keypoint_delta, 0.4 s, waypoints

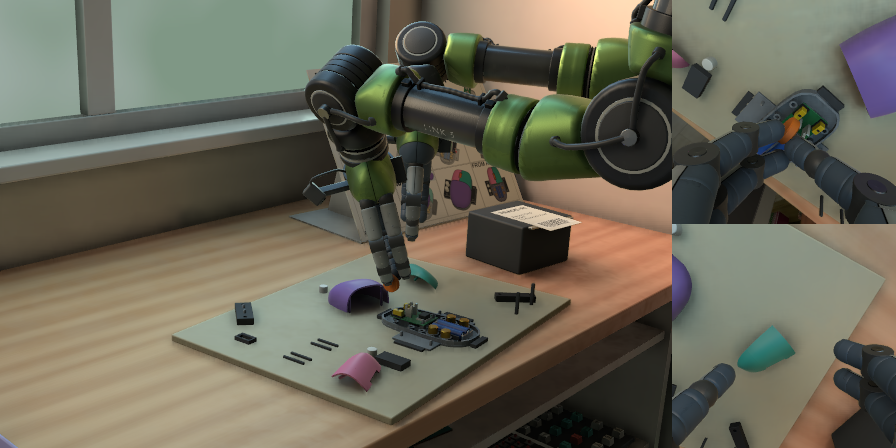R 120 365 1256, 0 100 0, 11 0 99, 71, tips 0 -44 146, 12 43 146, -12 43 147. L 83 373 1069, 27 94 -20, 6 19 98, 0, tips 0 9 145, 12 -8 147, -12 -3 146. Base. Camera 457, 1 29 96, 100 -3 0

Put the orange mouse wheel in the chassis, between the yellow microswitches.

R500500500499500496500500505t500500500i500500500m500500500 L529512509502500502502500502t500497499i500504498m500500500 B500500500
